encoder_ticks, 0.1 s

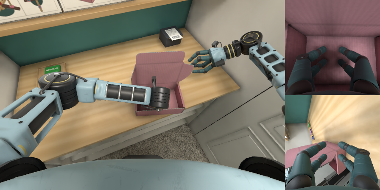R joints 54 51 -54 65 -59 80 -86, 549 -248 133, 5 80 -60, -4 -60 -80, 29, tips 18 -23 131, 19 22 131, -19 23 131, -19 -22 131. L joints 65 7 -98 98 -144 88 11, 426 -52 26, 47 3 -88, 8 -100 1, 29, tips 19 23 131, 19 -23 131, -19 -23 130, -19 22 131. Torso joints 761. Base. Head 0 60. Camera 119 -1 585, 50 0 -86, 0 -100 0
2668,2632,1434,2786,1377,2953,1070,29,18,-23,131,19,22,131,-19,23,131,-19,-22,131,2790,2132,930,3168,406,3046,2176,29,19,23,131,19,-23,131,-19,-23,130,-19,22,131,761,0,0,2048,2047,2726

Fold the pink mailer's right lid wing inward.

2655,2656,1431,2862,1369,2922,1112,29,18,-22,130,19,23,131,-19,22,131,-19,-23,131,2783,2130,921,3159,402,3038,2176,29,19,23,131,19,-22,131,-19,-22,131,-19,23,132,760,0,0,2048,2047,2726
